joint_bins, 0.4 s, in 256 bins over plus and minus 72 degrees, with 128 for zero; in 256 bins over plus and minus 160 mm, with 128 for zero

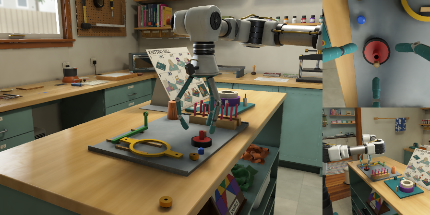R joints 100 29 -88 98 -86 94 -71, 495 -18 65, 0 0 -100, 77 -64 -1, 76, tips 0 -45 200, 38 22 200, -38 22 200. Torso joints 277. Camera 278 780 311, 39 -89 -23, -92 -39 -1

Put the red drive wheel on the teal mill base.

123 128 125 129 122 124 128 112 128 128 128 128 128 128 128 128 128 128
